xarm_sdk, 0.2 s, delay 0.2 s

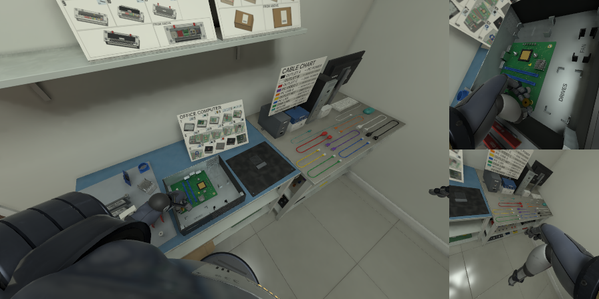R 409 -410 434, 0 0 -100, 100 0 0, 96, tips 15 -12 123, 21 106 124, 4 106 125, -13 107 122, -28 104 102. L 286 320 43, -20 -4 -98, -96 -21 21, 17, tips 15 -30 124, 24 -62 126, 6 -62 126, -10 -40 66, -21 -39 60. Base. Camera 122 28 788, 60 24 -76, 37 -93 0
right.set_servo_cartesian([409.4, -410.0, 433.6, -180.0, 0.0, 90.0])
right.set_gripper_position(850)
right.move_thumb(15.0, -12.0, 123.1)
right.move_index(21.1, 105.6, 124.2)
right.move_middle(4.0, 106.3, 125.3)
right.move_ring(-12.5, 106.7, 121.6)
right.move_little(-28.2, 104.4, 102.2)
left.set_servo_cartesian([286.3, 319.5, 42.7, 168.0, 0.2, -77.6])
left.set_gripper_position(153)
left.move_thumb(15.4, -29.7, 124.2)
left.move_index(23.5, -61.9, 125.8)
left.move_middle(6.1, -62.0, 125.7)
left.move_ring(-10.0, -40.1, 66.0)
left.move_little(-21.4, -38.8, 59.5)
base.move(0.0, 0.0, 0.0)

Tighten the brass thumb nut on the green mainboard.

right.set_servo_cartesian([409.5, -409.7, 433.7, -180.0, 0.0, 90.0])
left.set_servo_cartesian([286.4, 318.5, 42.8, 168.0, 0.2, -102.8])
left.set_gripper_position(0)
left.move_thumb(18.3, -58.8, 112.5)
left.move_index(21.4, -46.1, 119.9)
left.move_middle(5.1, -47.6, 119.2)
left.move_ring(-10.0, -40.1, 63.0)
left.move_little(-20.4, -38.8, 56.5)
base.move(0.0, 0.1, 0.0)
